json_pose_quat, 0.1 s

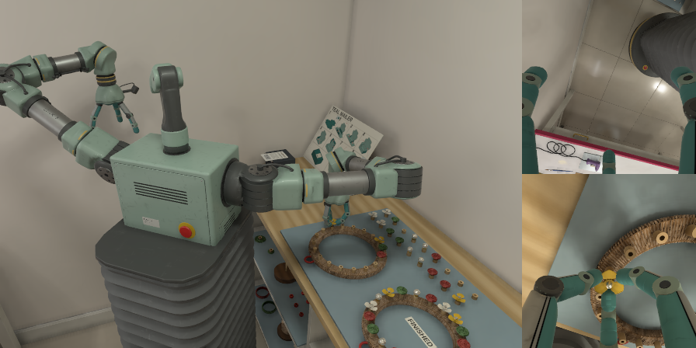R 398 -357 886, 0 0 -100, -79 -61 0, 19, tips 0 -17 146, 15 9 146, -15 8 146. L 264 399 1198, 0 0 -100, 0 -100 0, 142, tips 0 82 147, 71 -41 147, -71 -41 147. Base. Camera -695 -488 1657, 83 30 -48, 34 -94 -1
{"right": {"position": [0.398, -0.357, 0.886], "rotation": [0.001, -0.898, 0.440, 0.002], "gripper": 0.019, "thumb": [0.000, -0.017, 0.146], "index": [0.015, 0.009, 0.146], "middle": [-0.015, 0.008, 0.146]}, "left": {"position": [0.264, 0.399, 1.198], "rotation": [0.001, 1.000, 0.000, -0.001], "gripper": 0.142, "thumb": [0.000, 0.082, 0.147], "index": [0.071, -0.041, 0.147], "middle": [-0.071, -0.041, 0.147]}, "base": [0.000, 0.000, 0.000]}

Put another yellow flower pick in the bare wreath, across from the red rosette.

{"right": {"position": [0.398, -0.357, 0.879], "gripper": 0.004, "thumb": [0.000, -0.012, 0.144], "index": [0.010, 0.006, 0.144], "middle": [-0.010, 0.004, 0.143]}}
